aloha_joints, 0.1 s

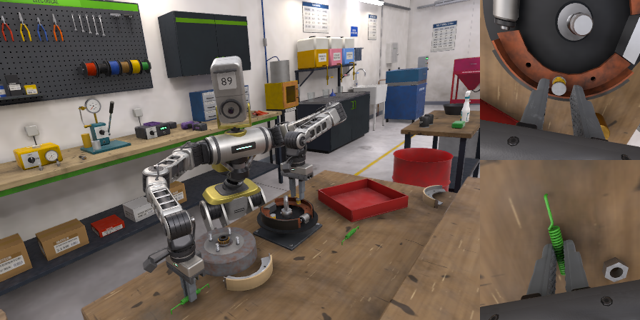R joints 91 43 -101 46 -83 83 -106, 569 -413 20, 0 0 -100, -94 -33 0, 11. L joints 115 26 -106 104 110 -80 3, 402 65 117, 0 0 -100, -95 -32 0, 26. Torso joints 304. Base. Camera 1226 -518 567, -88 39 -28, 43 90 -10
[2.000, 0.446, -1.856, 1.818, 1.927, -1.395, 0.045, 0.24, 1.590, 0.745, -1.757, 0.810, -1.441, 1.454, -1.850, 0.10, 0.304, 0.000, 0.000, 0.000]

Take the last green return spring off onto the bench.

[1.982, 0.448, -1.867, 1.826, 1.906, -1.378, 0.050, 0.24, 1.590, 0.745, -1.757, 0.810, -1.441, 1.455, -1.850, 0.24, 0.304, 0.000, 0.000, 0.000]
